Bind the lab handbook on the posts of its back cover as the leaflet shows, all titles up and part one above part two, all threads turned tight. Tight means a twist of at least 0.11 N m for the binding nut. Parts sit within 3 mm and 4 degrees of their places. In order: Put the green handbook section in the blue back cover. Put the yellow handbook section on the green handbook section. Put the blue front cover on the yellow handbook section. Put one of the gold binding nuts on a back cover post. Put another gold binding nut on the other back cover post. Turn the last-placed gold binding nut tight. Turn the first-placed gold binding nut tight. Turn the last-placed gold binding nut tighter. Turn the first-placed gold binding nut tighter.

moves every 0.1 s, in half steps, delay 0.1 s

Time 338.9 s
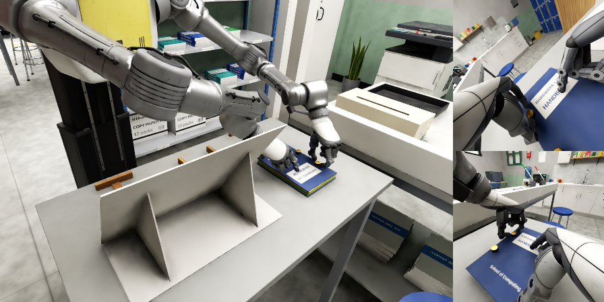C533 R550630438530585544581502441075t508487632i516609635m507547581r489543572e471544370 L582632440501600498452502588013t516470623i518429623m507453577r489456568e527580540

L499498498m500500502
R494522502
L498500501500500497500
hold
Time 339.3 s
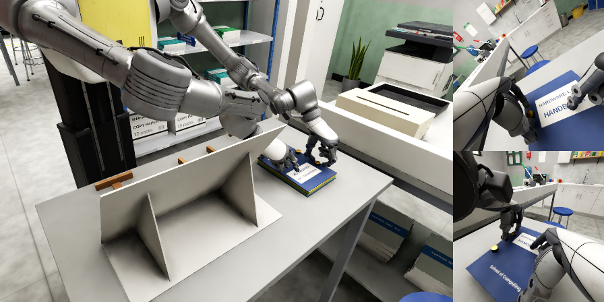C533 R550630438530585544581502441075t508487632i516609635m507547581r489543572e471544370 L582632440502600498426503567013t516470622i518429624m507453580r489456571e520589536

hold
hold
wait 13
L500502497500502500500t500499500i500502500
Lt501495500i500505500
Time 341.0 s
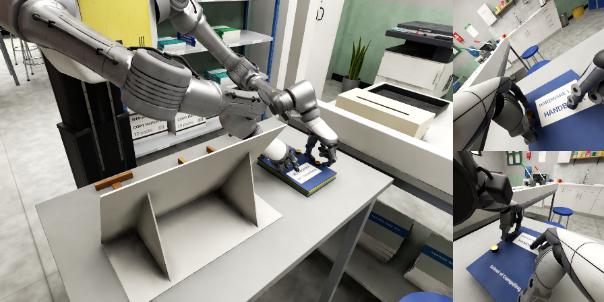C533 R550630438530585544581502441075t508488632i516610635m507547581r489543572e471544370 L582632440503600497426504567013t516470622i518429624m507453580r489456571e520590536

L499500498500502500500
Lt501495500i501505500
Lt500501500i501505500
Li501505500
